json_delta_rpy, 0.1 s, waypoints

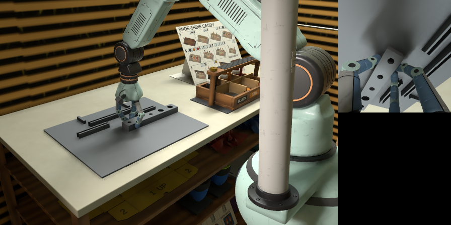R 519 62 28, 3 1 -100, 100 2 4, 30, tips 0 -42 146, 2 8 146, -16 9 143. Base. Camera -281 665 527, 64 -64 -43, -70 -71 2

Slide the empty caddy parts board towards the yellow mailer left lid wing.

{"arm": {"position": {"x": 40.8, "y": 13.4, "z": 1.0}, "rotation": {"roll": 0.1, "pitch": -0.4, "yaw": -1.0}, "grip": 0.11, "thumb": {"thumb_x": 0.0, "thumb_y": 16.8, "thumb_z": -3.9}, "index": {"index_x": -7.2, "index_y": -17.1, "index_z": -8.1}, "middle": {"middle_x": 1.7, "middle_y": -2.6, "middle_z": -1.1}}, "base": {"forward": 0.2, "left": -0.2, "turn_left": 0.0}}
